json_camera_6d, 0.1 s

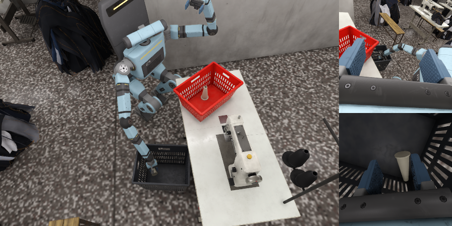R -145 526 1978, 20 77 61, -92 36 -15, 50. L 164 -722 1472, -45 80 -39, -89 -40 21, 94. Camera 2165, -8 -54 -84
{"right": {"position": [-0.145, 0.526, 1.978], "rotation": [0.330, 0.529, -0.782, -0.923, 0.355, -0.150], "gripper": 0.050}, "left": {"position": [0.164, -0.722, 1.472], "rotation": [-0.011, -0.446, -0.895, -0.895, -0.395, 0.207], "gripper": 0.094}}

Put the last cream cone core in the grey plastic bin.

{"right": {"position": [-0.141, 0.488, 1.940], "rotation": [0.354, 0.515, -0.780, -0.911, 0.380, -0.163], "gripper": 0.050}, "left": {"position": [0.164, -0.722, 1.472], "rotation": [-0.011, -0.446, -0.895, -0.895, -0.395, 0.208], "gripper": 0.094}}
